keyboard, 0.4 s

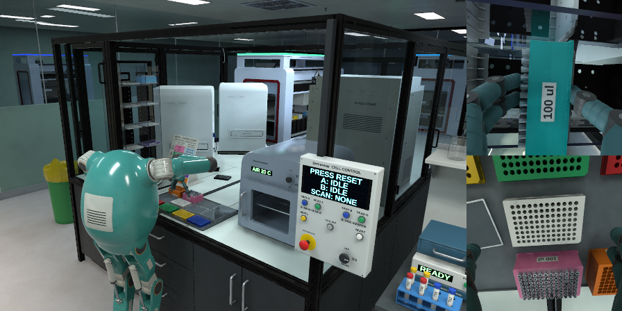R -344 844 2159, 5 100 6, -75 -1 66, 126, tips 0 -80 142, 12 79 144, -12 79 144. L -673 726 2385, -50 10 86, 8 99 -6, 46, tips 0 31 145, 12 -31 146, -12 -32 146. Base. Camera 938, 0 26 96, 100 -1 0

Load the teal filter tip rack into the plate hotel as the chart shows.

R> a2 f24 w1 k1 j1 thumb 0 5 3 index 0 -3 2 middle 0 -4 2 L> f2 x1 thumb 0 21 6 index 0 -16 4 middle 0 -17 4
